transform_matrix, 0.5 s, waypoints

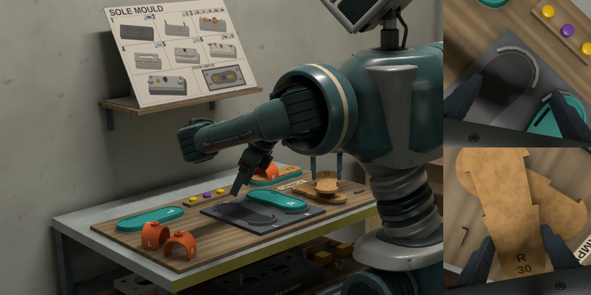R 438 -247 65, 1 -1 -100, 75 67 0, 60. L 489 35 88, 39 23 -89, 51 -86 0, 88. Base. Camera -908 1208 661, 76 -60 -25, -63 -77 -4
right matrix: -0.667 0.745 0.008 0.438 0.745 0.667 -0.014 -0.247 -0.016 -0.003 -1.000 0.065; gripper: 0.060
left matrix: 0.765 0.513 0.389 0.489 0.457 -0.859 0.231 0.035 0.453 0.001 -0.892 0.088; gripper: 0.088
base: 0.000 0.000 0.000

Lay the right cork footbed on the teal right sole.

right matrix: 0.087 0.996 -0.006 0.435 0.996 -0.087 -0.036 -0.180 -0.037 -0.003 -0.999 0.071; gripper: 0.054
left matrix: 0.366 0.906 0.213 0.551 0.777 -0.423 0.466 0.139 0.513 -0.005 -0.859 0.085
